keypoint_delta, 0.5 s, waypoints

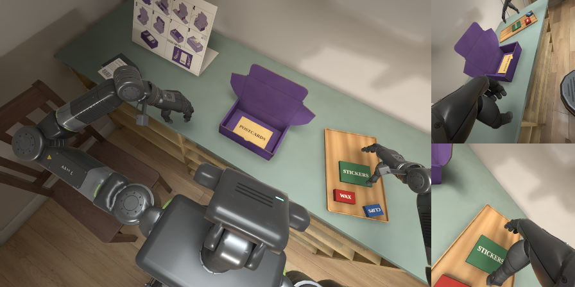R 593 700 233, 0 100 0, 19 0 98, 96, tips 15 -17 120, 21 111 121, 4 112 123, -13 112 119, -28 109 99. L -100 638 372, 0 100 0, -97 0 -22, 39, tips 15 -20 124, 21 -74 126, 4 -73 125, -12 -74 121, -27 -77 109. Base. Camera 1602, 5 91 40, 100 -5 0

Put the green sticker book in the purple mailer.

R511515492502500501501500501t500499500i500501500m500500500r500500501l500500500 L500500500t500499500i500500500m500500500r500500500l500500500 B500500500
